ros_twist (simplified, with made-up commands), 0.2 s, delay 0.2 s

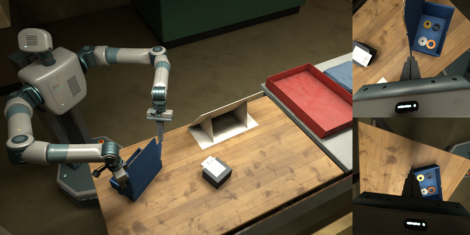R 730 -237 199, 3 0 -100, -92 39 -3, 2. L 710 88 192, 18 -30 -94, -90 -43 -3, 2. Base. Camera 1311 -591 1348, -39 54 -74, 83 56 -3

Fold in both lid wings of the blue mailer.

right_twist: {linear: {x: -0.043, y: 0.035, z: -0.008}, angular: {x: 0.05, y: -0.13, z: -1.33}}
right_gripper: {position: 0.000}
left_twist: {linear: {x: -0.070, y: -0.078, z: -0.009}, angular: {x: -0.07, y: -0.14, z: 1.33}}
left_gripper: {position: 0.000}
cmd_vel: {linear: {x: 0.000, y: 0.000}, angular: {z: 0.00}}
